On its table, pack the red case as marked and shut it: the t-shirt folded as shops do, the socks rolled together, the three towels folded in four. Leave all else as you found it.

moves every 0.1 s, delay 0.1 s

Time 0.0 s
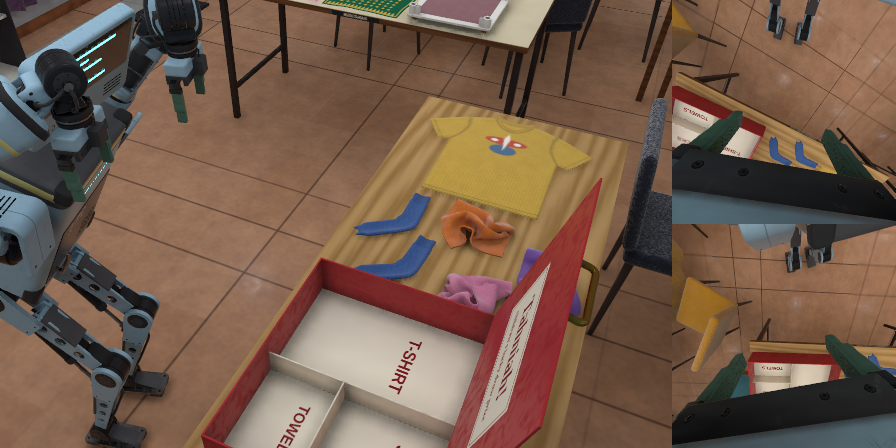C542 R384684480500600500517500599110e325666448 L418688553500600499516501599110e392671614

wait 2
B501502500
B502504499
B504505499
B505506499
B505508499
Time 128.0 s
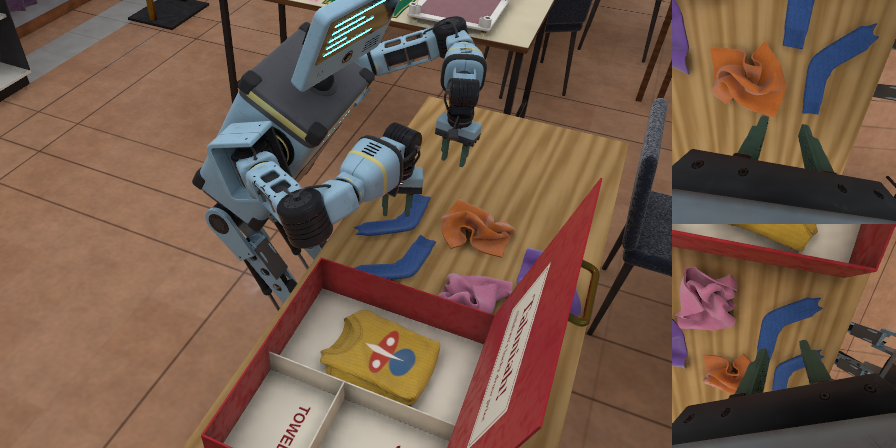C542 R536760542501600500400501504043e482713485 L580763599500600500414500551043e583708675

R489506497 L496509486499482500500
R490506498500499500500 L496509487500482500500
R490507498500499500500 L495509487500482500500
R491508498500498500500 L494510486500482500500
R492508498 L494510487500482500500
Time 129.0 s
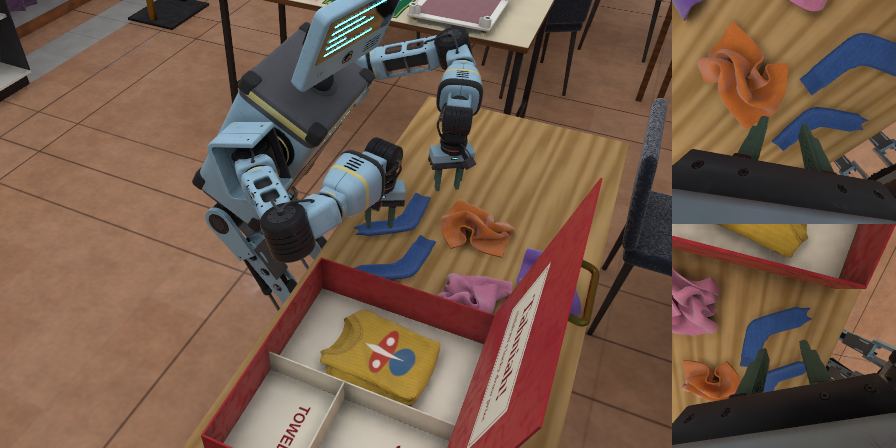C542 R526768539500600501400500498043e474718481 L575774584500600500401500483043e582709659

R496510500500498500500 L494513487500481500500
R496510500 L493512487499481500500
R496511500500499500500e496502498 L492513487499482500500
R497514501 L492515487500482500500
R498518501500499500500 L491518487500482500500
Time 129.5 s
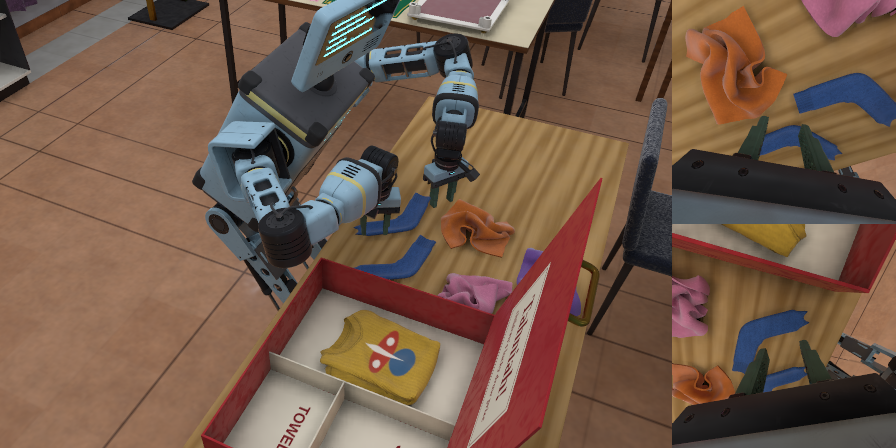C542 R523774539500600500400500495043e472721480 L571781576500600500414500449043e581710651

R498528502 L489523488500482500500
R498538502 L487528488500482500500
R499545502 L484533489500482500500
R499547502e507520502 L484533490500482500500
R500538503 L487527492500486500500e495509485
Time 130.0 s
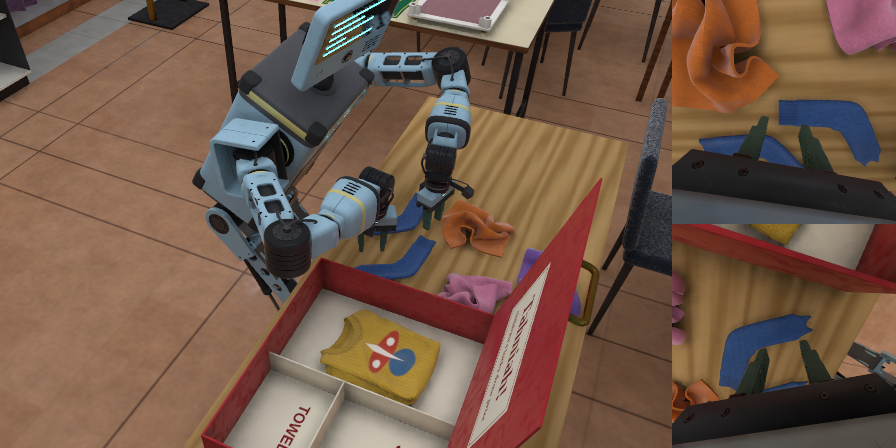C542 R522791540500600500400500494043e474730479 L565795569500600500437500423043e579716641

R500525502 L491518495499491500500
R500512501 L495509498499495500500
hold
hold
hold
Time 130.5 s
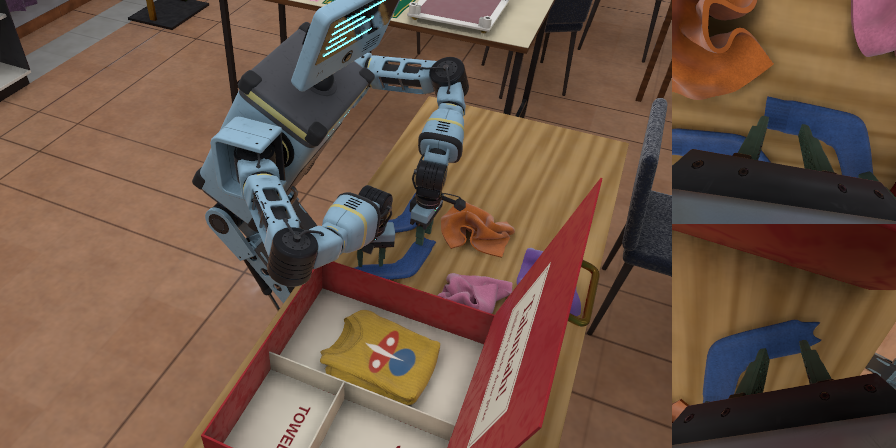C542 R522803541500600500400500494043e476735480 L560804567500600500450500413043e577719636

hold
R497504499 L501503499
R491510499 L501509498
R490514500 L500514497
R495515500 L500515498
R499512500 L500512500
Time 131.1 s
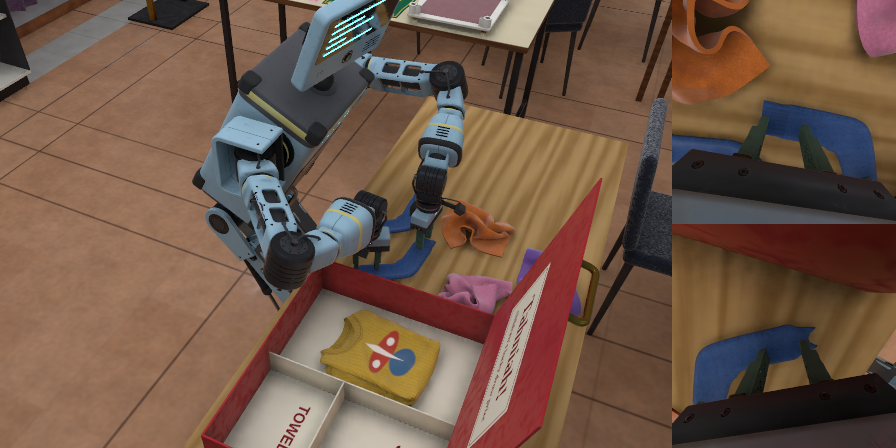C542 R519808541500600501400500494043e474737479 L561808566500600500450500414043e577722635

R500507500 L500507501
L500504500
R500502500500500500497 L500503500
R500502500 L500503500500500500497
R500502500 L500502500500500500509
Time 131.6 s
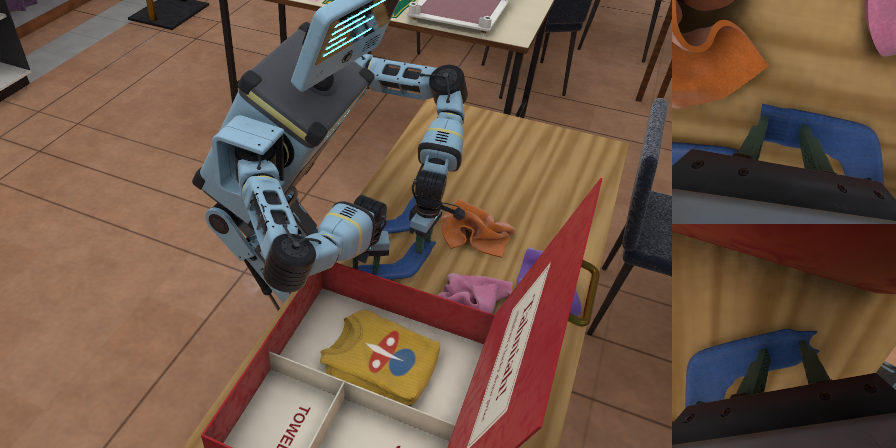C542 R519811541500600500400500494040e474739479 L561811566500600500450500414043e577724634

R500502500 L500502500
R500503500 L500503500
hold
R500502500500500500503
hold
hold
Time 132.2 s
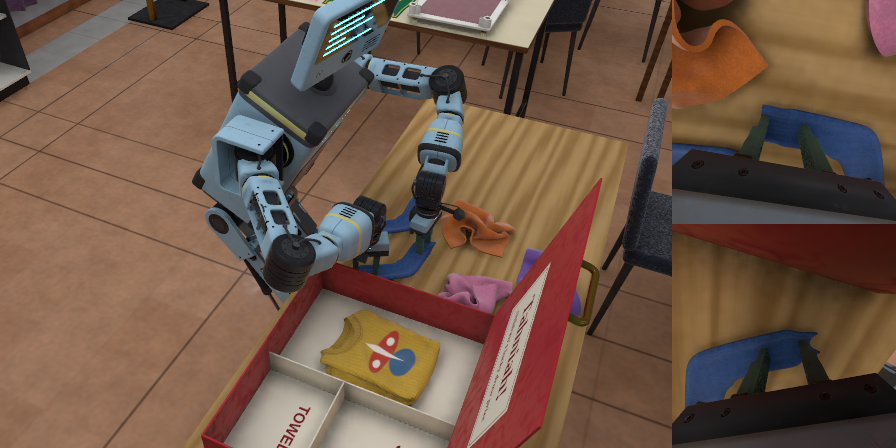C542 R519811541500600500400500494042e474739479 L561811566500600500450500414042e577725634

R500502500500500501497
hold
R500502500500500500490
hold
R499502500500500501510
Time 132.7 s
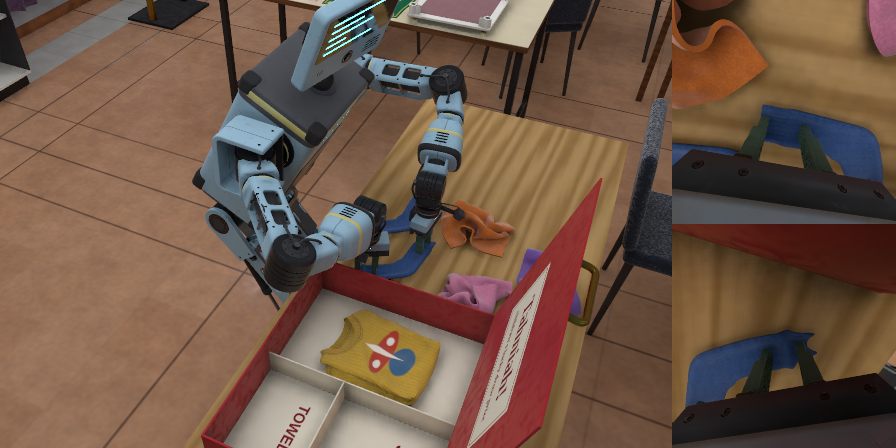C542 R519811541501600500400501494032e474739480 L561811566500600500450500414042e577725634

hold
hold
R500502500500500500494 L500502500500500500494
hold
R499502500500500501494 L499503499500500500494
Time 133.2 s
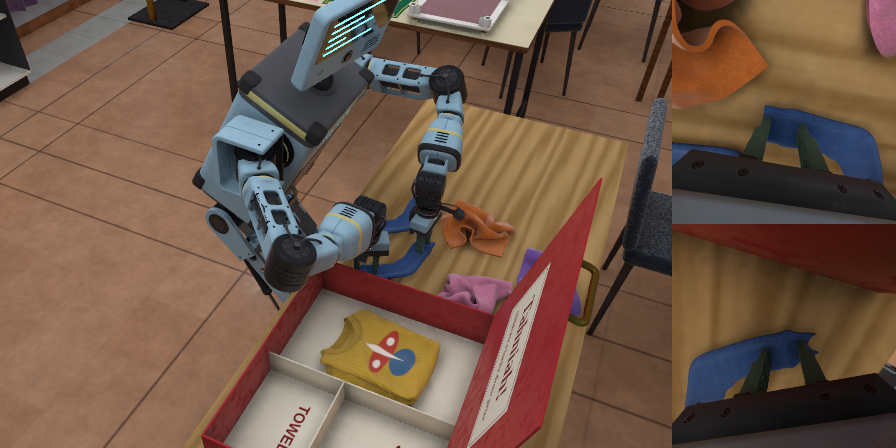C542 R519811541501600500400501494036e474739480 L561811566500600500450500414036e577725634

L498503498
R500503499500500500494 L498502498500500501494
L498502497
R499502500501500501494 L498502497500500500494
hold
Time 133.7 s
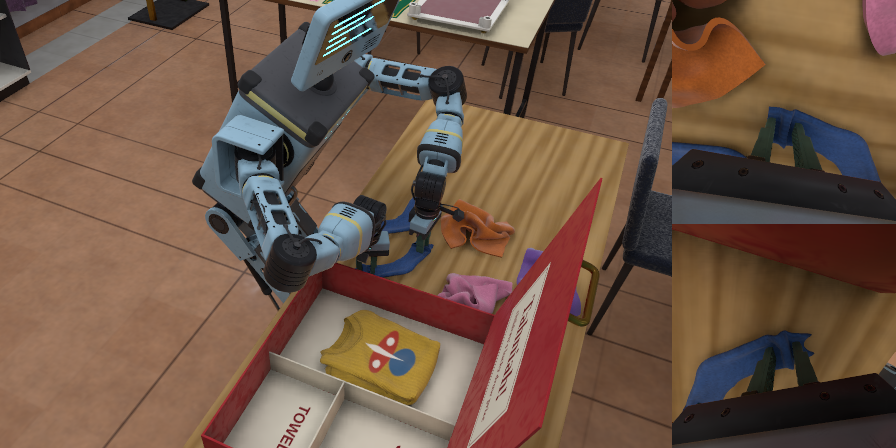C542 R520811541501600500400501494019e474739480 L560811565500600500450500413019e577725633

R499503499500501500493 L499503498500500500493
L499503498
R499502500500500501496 L499502498500500500496
L499502498
R499503500500500501495 L499502498500500500495
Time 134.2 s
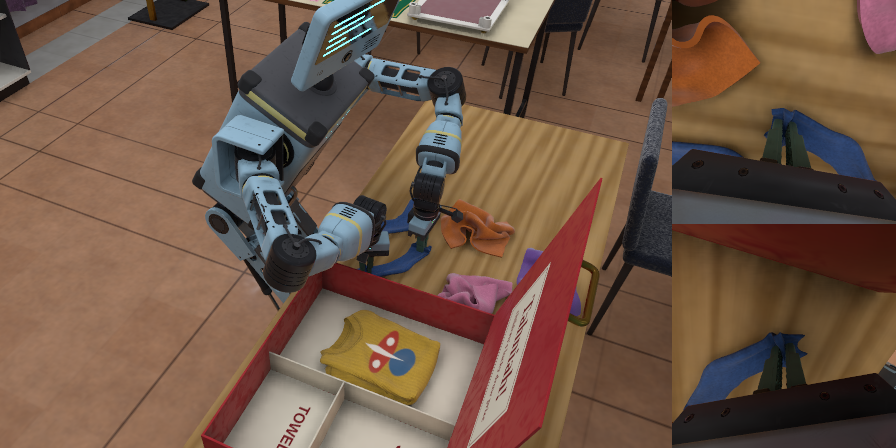C542 R519811541500600500400500494007e474739480 L559811564501600500450500413007e576725632

L499503498
R499502499
L499502499
hold
hold
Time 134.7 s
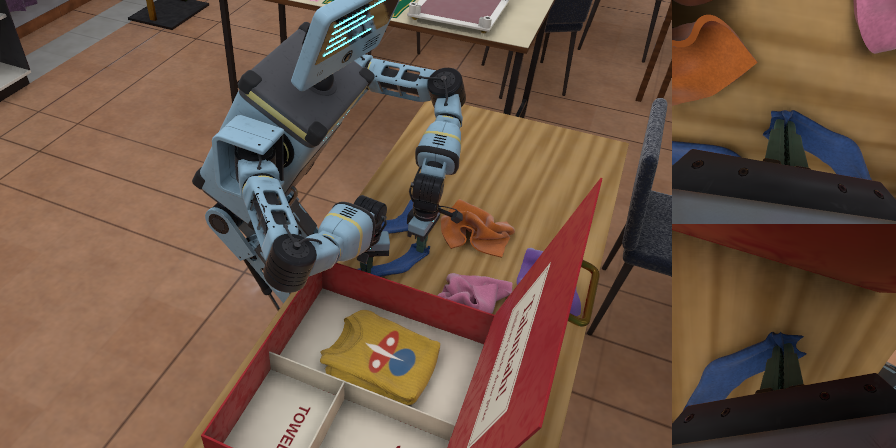C542 R519811541500600500400500494003e474739480 L559811563501600500450500413003e576725631

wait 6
R499496500 L500496501
R500488502 L501488502
R501477504 L502477504500500501500
R501470507500499500500 L502470507
R502473509 L502472509
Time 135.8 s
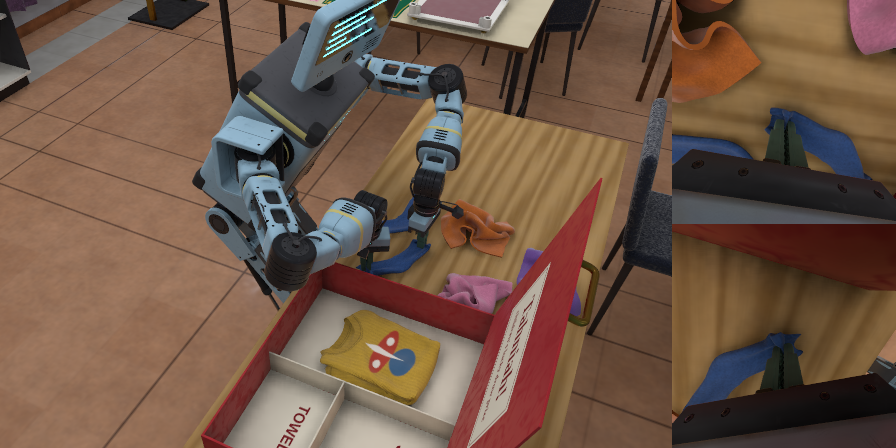C542 R520806541500600500400500495003e474737480 L559806564500600500450500413003e576722633

R502480510 L502480510
R503488512500499501500 L503489513
R504495515 L504495516500499500500
R505499519500498500500e522496509 L505498520500498500500
R506499523500498500500 L505499524
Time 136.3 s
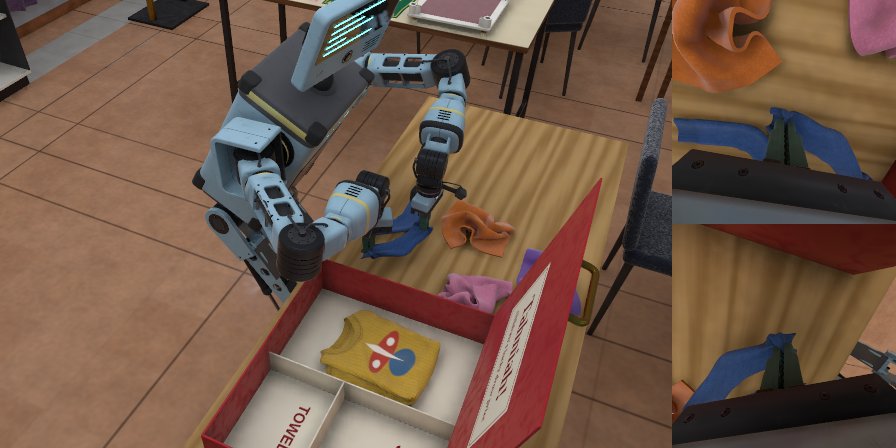C542 R521796548500600500400500493003e481733482 L560796570500600500450499413003e579715641

R508499526500498500500 L506499529500498500500
R508500528 L507500531
R508500529500498500500 L506500532501498500500
R507500529 L505500532e505493528
R506500528500498500500 L504499531500499500500e504494529
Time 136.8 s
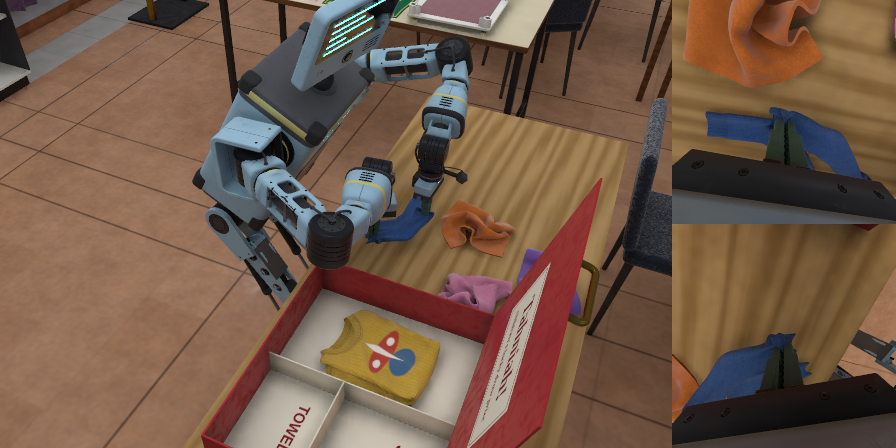C542 R525796563500600500401500490003e497732491 L563796586500600500454500411003e583713655

R506500526 L503499529500498500500e503494528
R504500523500498500500 L502500526
R502501519 L500501522500499500500
R500507516500499500500 L498508519
R498514515500499500500 L497514517501499500500
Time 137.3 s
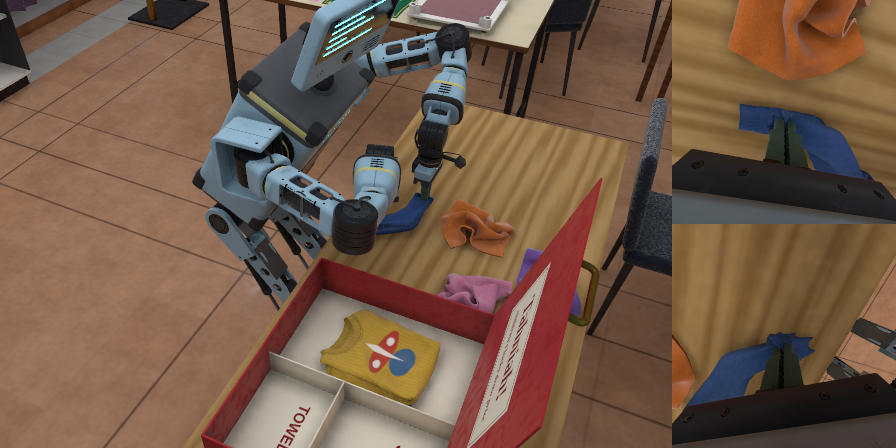C542 R527796577500600500401500487003e509733501 L564796602500600499456499410003e584710670

R496522514e511511512 L496522515
R496526512500499500500 L495526513500499500500
R496522509 L495522510
R497515506 L497516506500499500500
R498508503 L498508503
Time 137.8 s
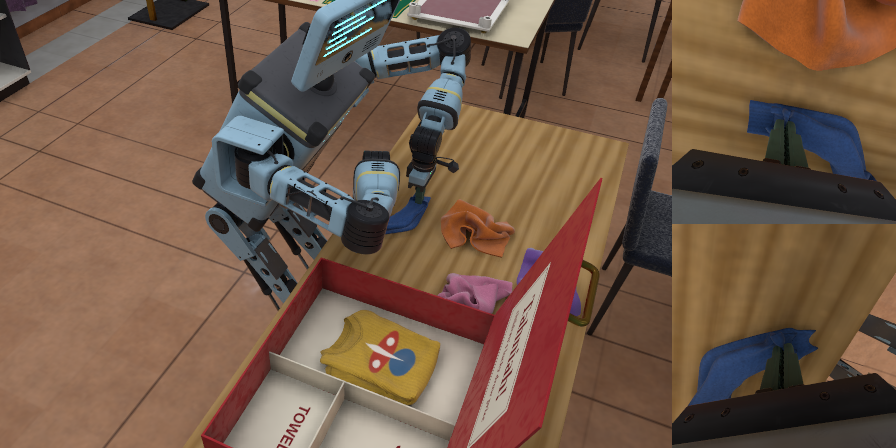C542 R525807584500600500401500485003e515740508 L562807609500600500457500410003e585716673

hold
hold
hold
hold
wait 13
R498500500500499500510 L502501502500500500510
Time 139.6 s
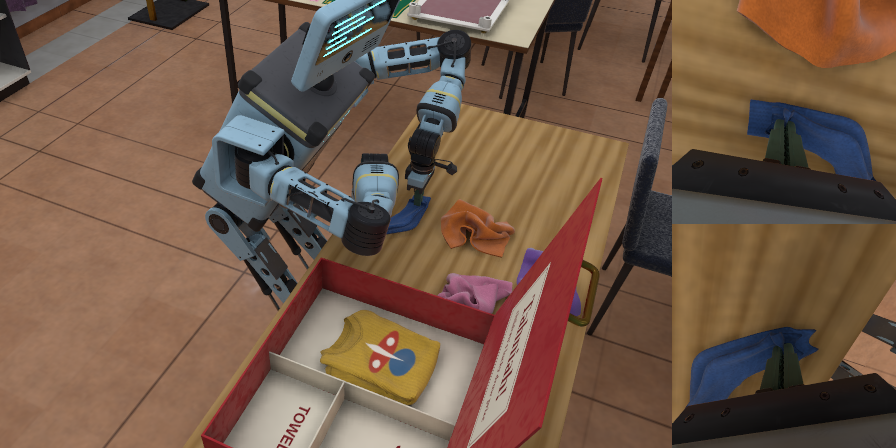C542 R524809585500600500401500485003e515741508 L561809610500600500458500409003e586717673

R495501500500499500523 L503501505500500500526
R492501499 L504501507
R491500499500500500519 L504501508499499500516
R493499499 L503500506
R495496498 L502500504
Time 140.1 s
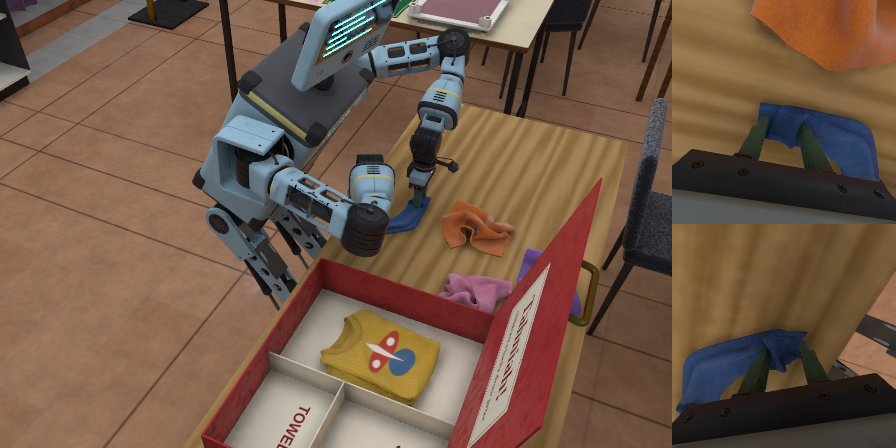C542 R521809584500600500401500484040e515741508 L563809613499600499458499409043e586718677

R498484497 L501500502e499495500
R499472497 L501499500e499495498
R499468496500502500500 L500498500e499498498
R500470495500503501503 Le500501500
R501472492500504501500
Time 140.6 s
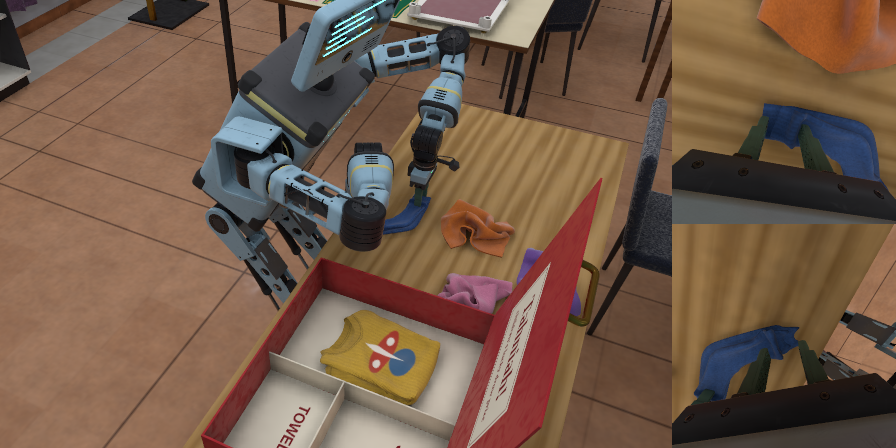C542 R520797582500600500401500486040e513735505 L563809614499600499458499409043e585716678

R502474489500506500500
R501476486500507500500
R502476483500507500504 L500499500
R503477480500506500500
R504478478500506500500
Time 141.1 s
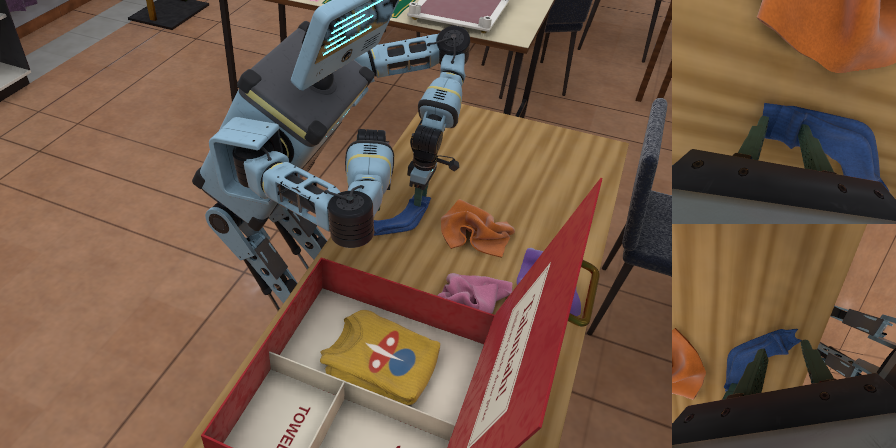C542 R521783575500600500400500498047e507726499 L563809614499600499458499409043e585717678

R505479476500507500500
R505480475500507500503
R504485479500505500500
R503491485500503500500
R501496492
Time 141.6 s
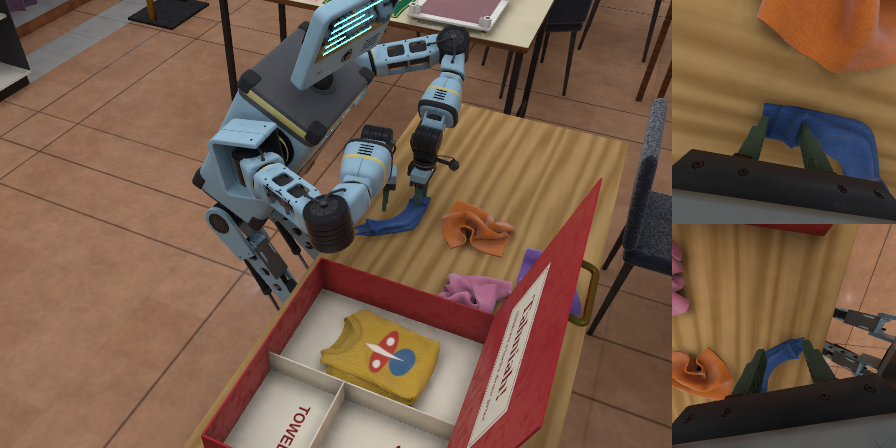C542 R524773562500600501400500509050e495721490 L563809614500600499458499409043e585717678

hold
R500500500
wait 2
L500502500
L500504500
L500505500
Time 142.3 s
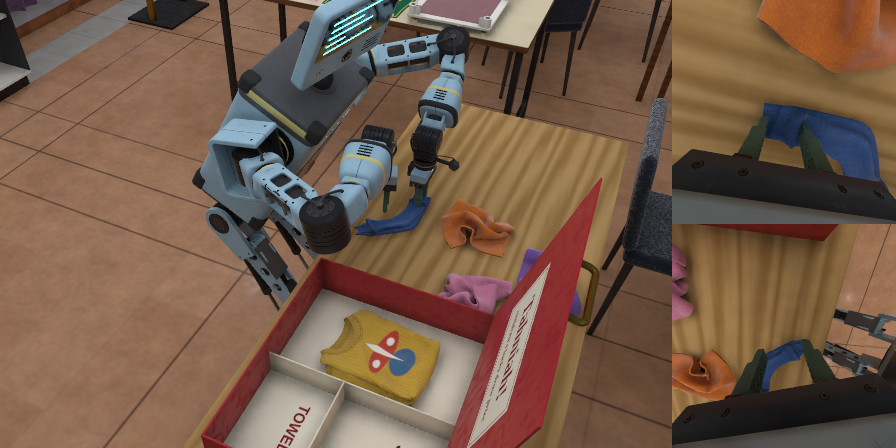C542 R524772561500600500400500509050e493721489 L563809614499600499458499409043e585717678

L500505499
L500504499
L500503500
L500503500
hold
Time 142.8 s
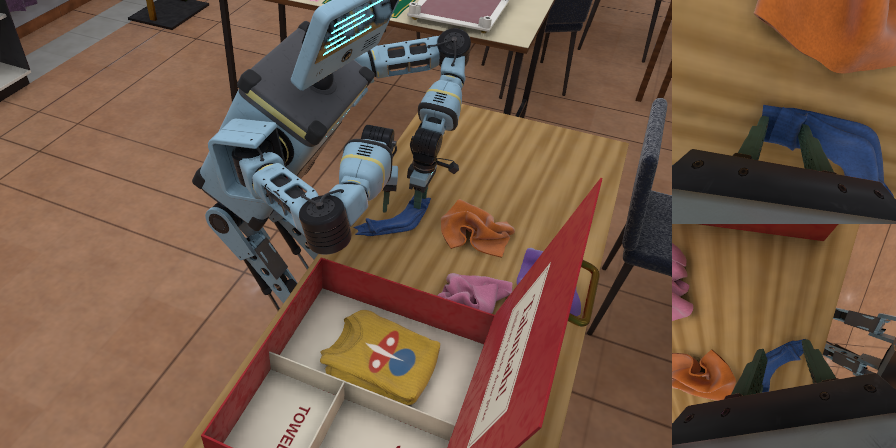C542 R524772561500600500400500509050e493721489 L563811614500600499458499409043e586718677

hold
hold
hold
L500502500501500500495
hold
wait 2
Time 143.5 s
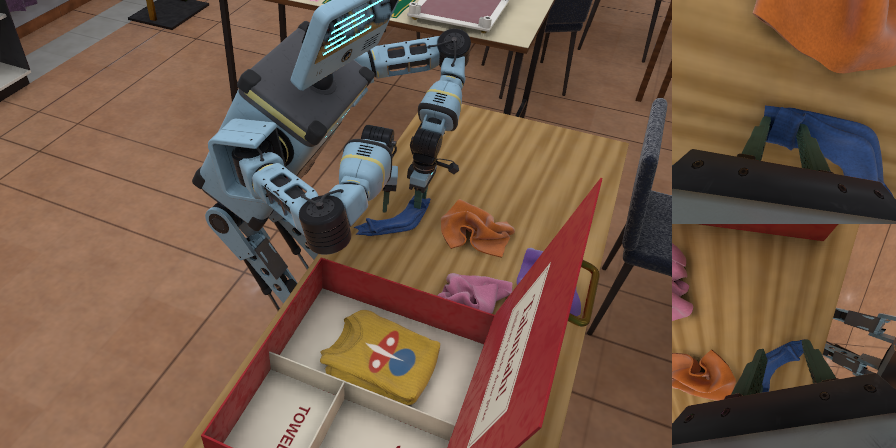C542 R524772561500600500400500509050e493721489 L563811614499600499458499409038e586718677

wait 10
L500503501
hold
L500502501
hold
hold
hold
hold
hold
hold
hold
L500503501
hold
L500502501
hold
hold
hold
hold
hold
L500503501
hold
hold
L500502501
hold
hold
hold
hold
hold
hold
L500503501
hold
L500502501
hold
hold
hold
hold
hold
L500503501500500500494
hold
hold
L500502501
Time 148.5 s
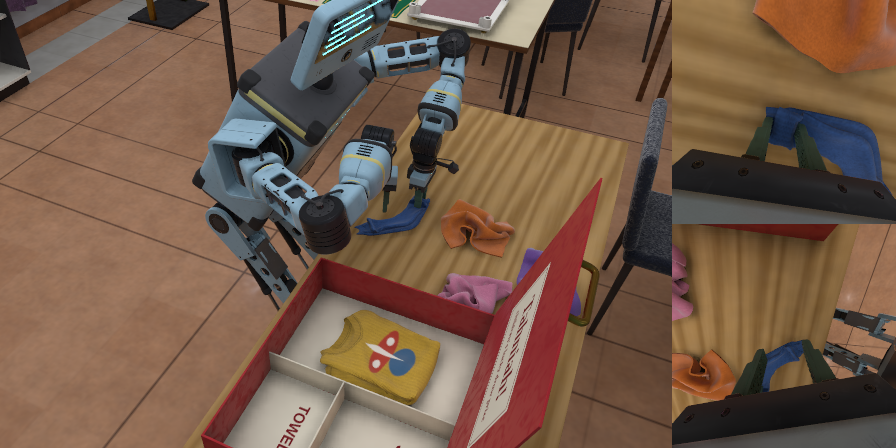C542 R524772561500600500400500509050e493721489 L563811614500600499458499409032e586719677

L500502501501500500495
hold
L500503501501500500497
hold
L500502501501500500497
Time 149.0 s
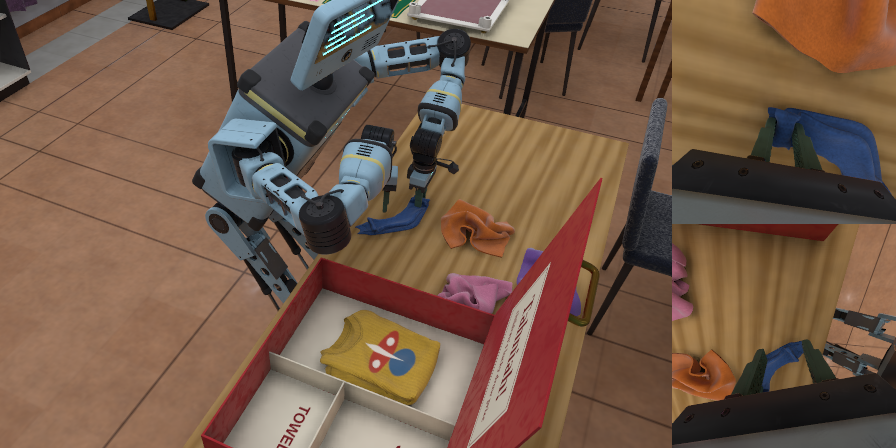C542 R524772561500600500400500509050e493721489 L563811614500600499458499409025e586719677

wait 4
L501503501
hold
hold
L500502501500500499494
hold
hold
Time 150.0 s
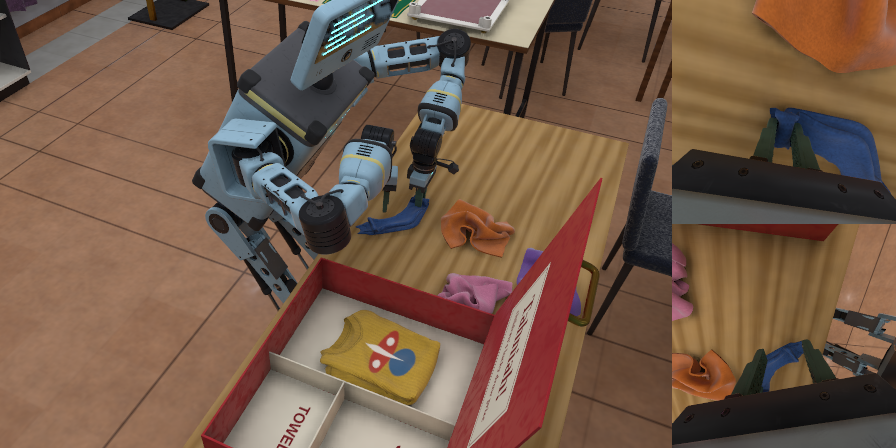C542 R524772561500600500400500509050e493721489 L563811614500600499458499409016e586719677

hold
L501503501501500500495
hold
L500502501500500500497
hold
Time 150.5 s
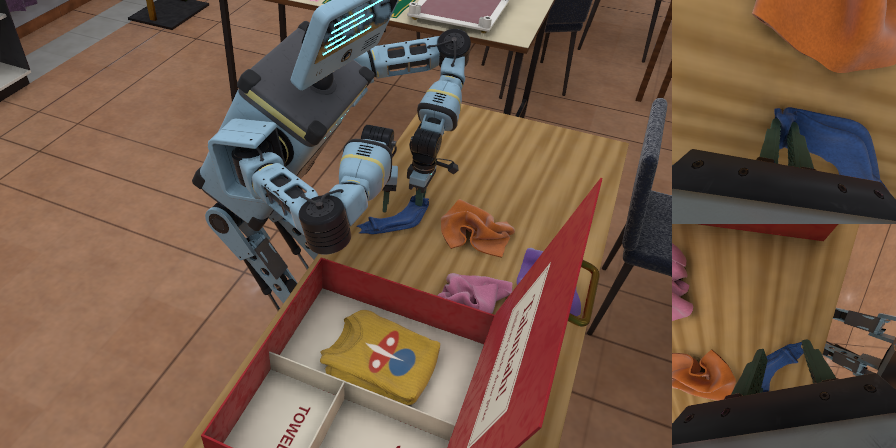C542 R524772561500600500400500509050e493721489 L563811614500600499458499409008e586719677

L500503501501499500497
hold
hold
hold
L500502501
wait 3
R501500501501504501500 L500500500
R502501502503508501500 L500497500
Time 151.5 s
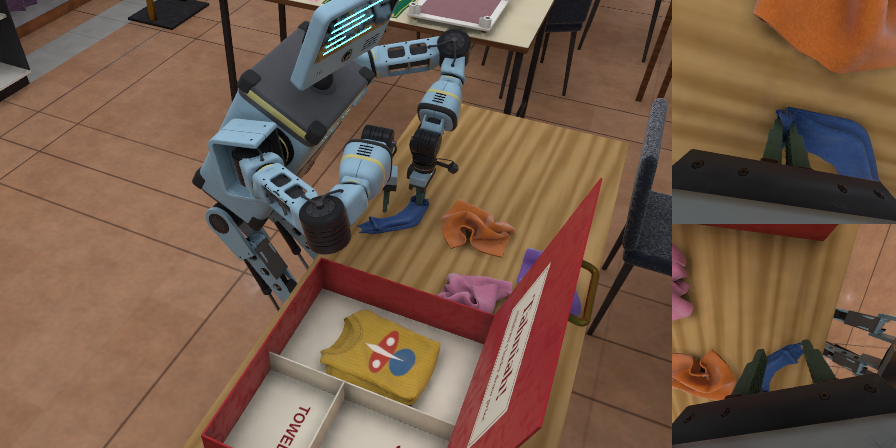C542 R524772561500600500400500509050e493721489 L563811614500600500458500409007e586718677

R502501504505511501500 L499492498
R502501505506515501500 L499488497500499500500
R502502505507517502500e494502496 L499486497500498500500
R503501506507517502500 L499485497
R503500506507517501500 L498484496500499500500
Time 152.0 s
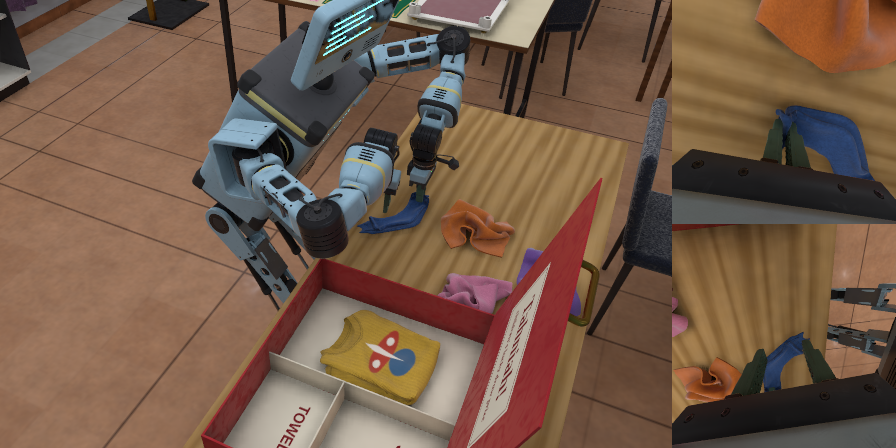C542 R525773563498599510405495532050e491722488 L563806613500600500460500408007e585716677

R503500505507517501500 L499483495500499500500
R502501504507517502500 L498485496501499501500
R502501504507517502500 L499484496501498500500e498488500
R502501505507517501500 L500483496e497487499
R502500505507517501500 L499483497500499500500e497489501
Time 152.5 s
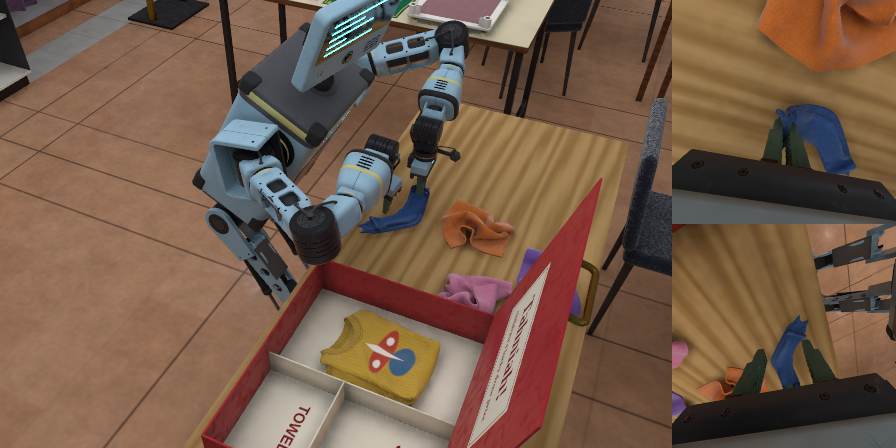C542 R526773566501597523421486560050e487725485 L562797610500600500462500407007e584711677

R502500504508517502500 L499482496500499501500e497491501
R502500504508517502500 L500481496500498500500
R502500503507516503500 L500481496500497500500
R502499503508515504500 L499481496500495500500
R503499503509516505500 L501480495501494500500
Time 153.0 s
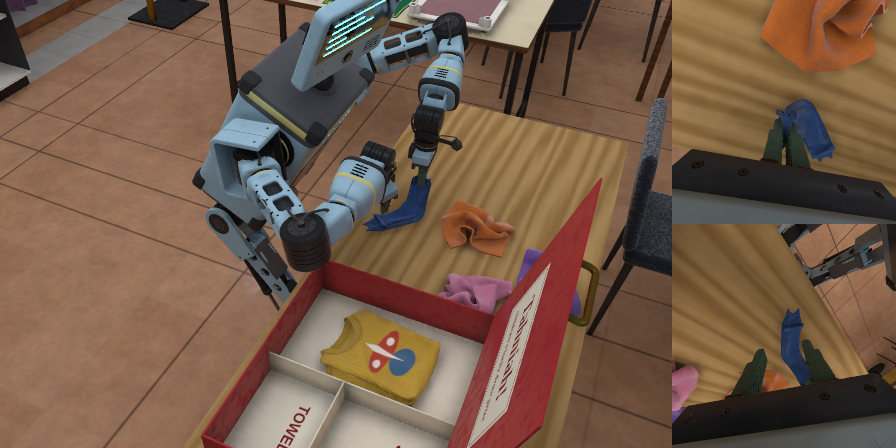C542 R527773568507593535445474579050e482727483 L562787608500600500465500406007e582706678

R504498503508516505500 L501478494501494500500
R505498503508515505500 L501477495500493500500
R505498503509515505500 L502476495500493500500
R504497502509515505500 L502476495500493500500e494486500
R505496501508516505500 L502476494500493500500e493485499
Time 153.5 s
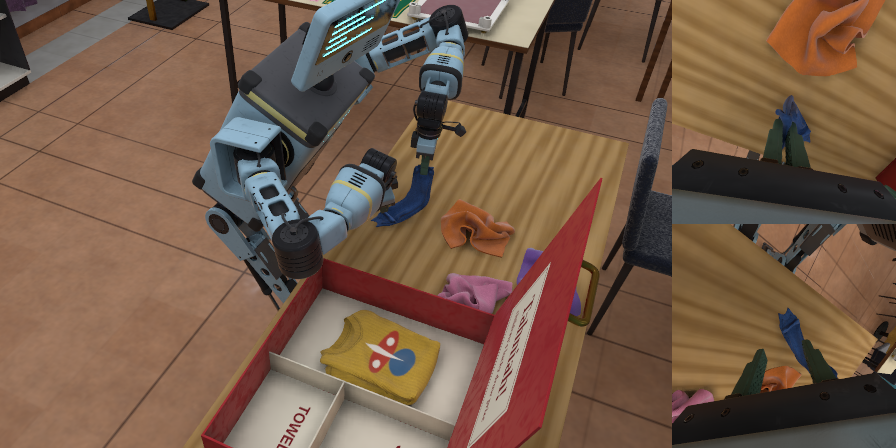C542 R529772570510587548474456586050e478731481 L562775605500600500477500403006e580700677

R505496501508516506500 L502476494500493500500
R505496501509515506500e491502497 L502476494500493500500
R505496500509515505500e489499497 L503476494500493500500
R505496500508515505500e490501497 L503476494500493500500e498496498
R505496500508515505500e490503497 L503477494500493500500e501502497
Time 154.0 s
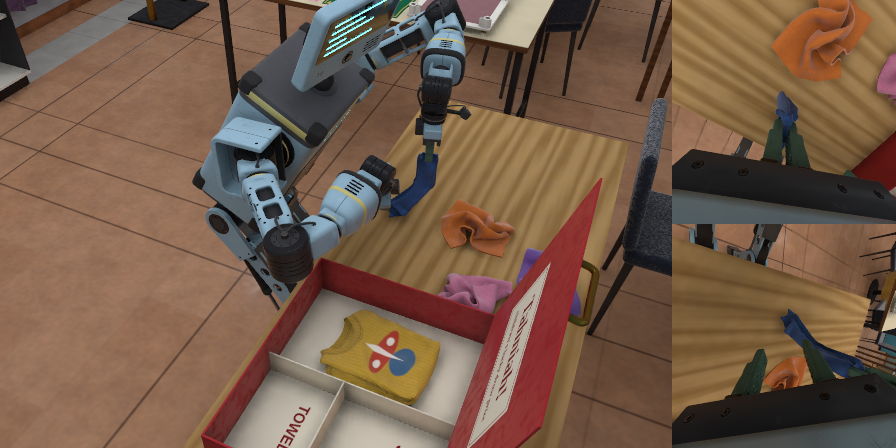C542 R532770571517580557505441581050e473731479 L564761602500600500490500400006e576693677

R504497499508514505500e489502497 L503480494500494500500
R502498499505509503500e493501498 L502488496
L500495499500499500500
hold
R501499500
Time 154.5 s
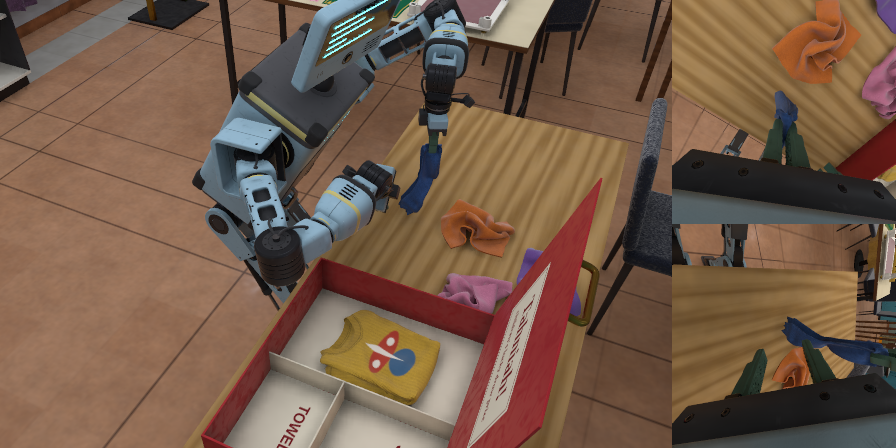C542 R533769570523575561525434571050e469732478 L565753600500600500498500400006e576693676

hold
hold
L500501499
hold
L500501500
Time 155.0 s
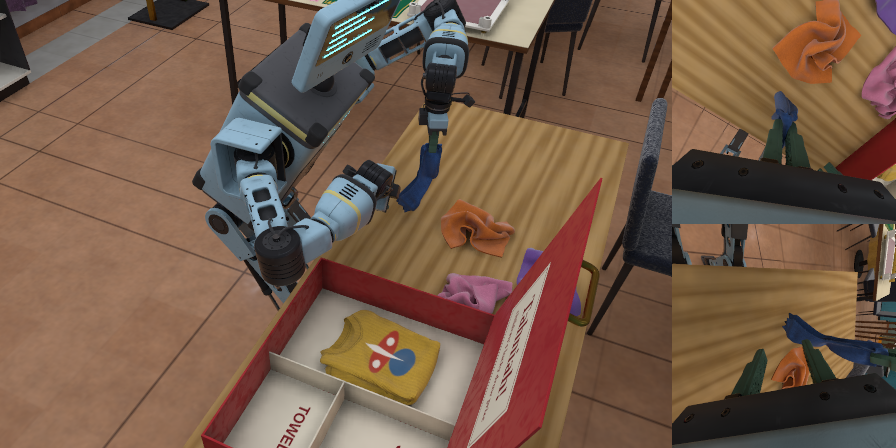C542 R534769570523575561524434571050e470732478 L565752600500600500498500400006e576693676

hold
hold
hold
hold
R502498499505506503500 L501490497500496500500
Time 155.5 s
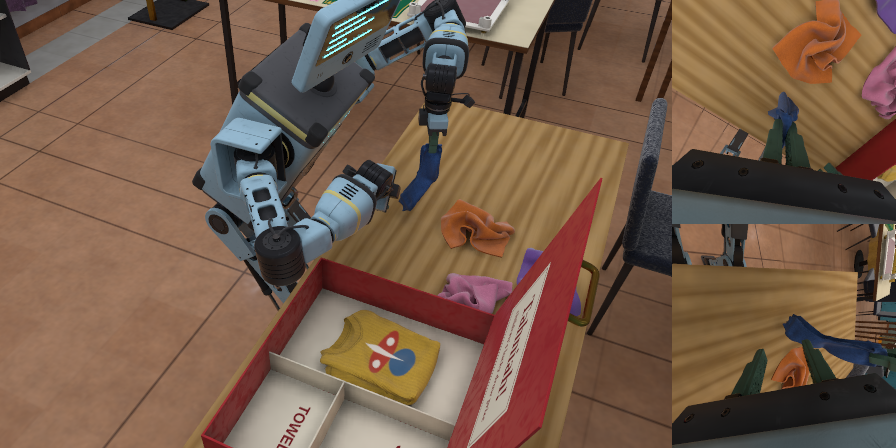C542 R534769570523575561524434571050e470732478 L565753600500600500498500400006e576693676

R504496498510511506500 L503481494500492500500e498495495
R504495497511513508500 L503477492500491500500e500499493
R505495496511513508500 L503478492500491500500e499498492
R505495496511513508500 L504478492500492500500e496493492
R505494496511513507500 L504477492500492500500
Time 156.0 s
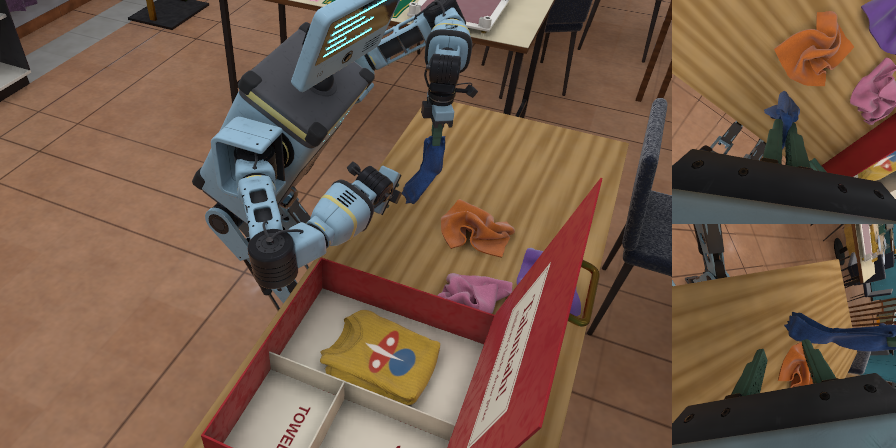C542 R535767569527568568544429555050e465734477 L566744597500600500511500401006e576692673

R506494496511513507500 L504479492500491500500
R506494496511513507500 L504480492500491500500
R506494496511513507500 L504480492500492500500
R505494496511513508500 L504480492500492500500
R505493495511513508500 L504481492501491500500
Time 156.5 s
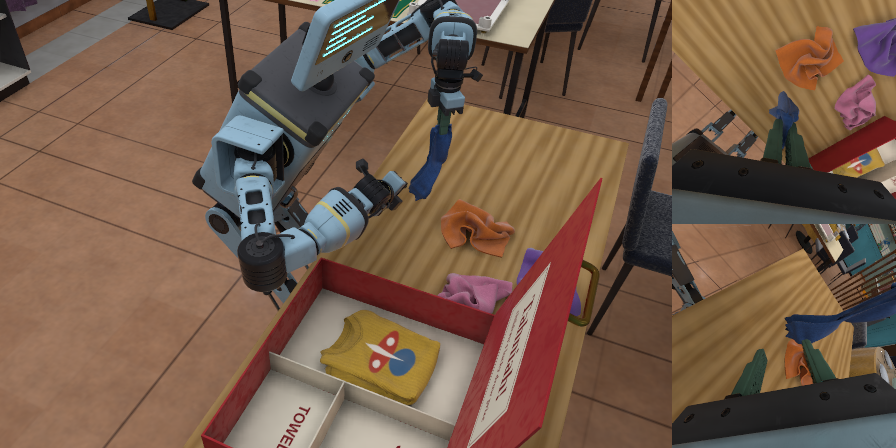C542 R539764567536558573565428526050e460735476 L568732592499600499527500404006e572687669

R506493495511512507500 L504483492500491500500
R506494495512512507500 L503485493500492500500
R506494495512512508500 L503486494500492500500
R505494495512510508500 L503487494500492499500
R505494494513510508500 L503488494500493499500
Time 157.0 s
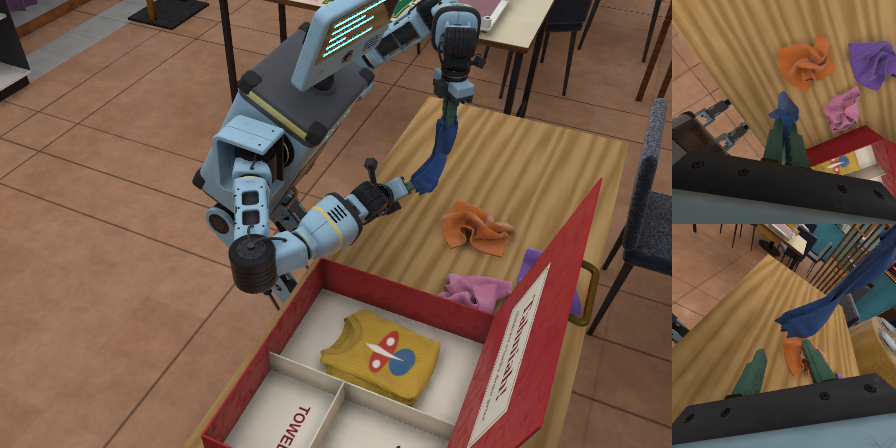C542 R542760565545548575578437494050e455736476 L570722588499600500542500409006e569683664

R505494493514510507500 L503488495500494500500
R505494492514509507500 L502488495500494500500
R504494491514509508500 L502488495500493500500
R504493491514509508500 L502489495500493500500
R504493490514509508500 L502490495500493500500
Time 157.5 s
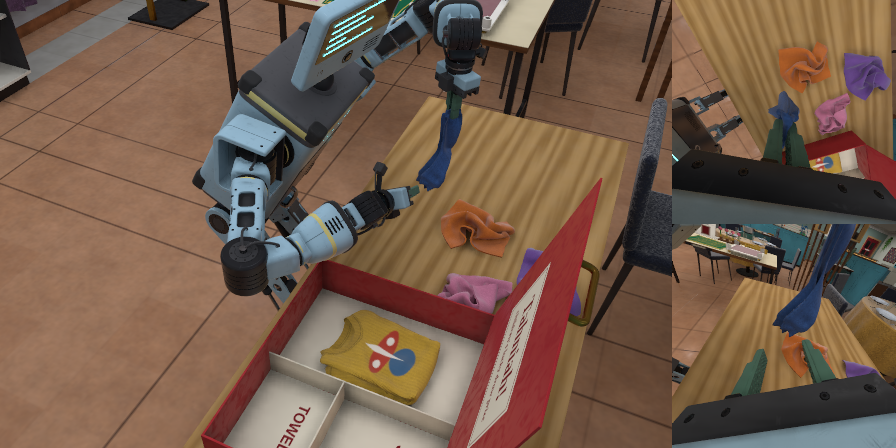C542 R544757561552536577583456465050e450738476 L572715585500600500553500415006e566680660

R504493489514509508500 L503490495500493500500
R504493489514509508500 L502491495500493500500
R503494489514510508500 L502492496500493500500
R503493489513510508500 L502493496500494500500
R503493489513509507500 L502494496500494500500
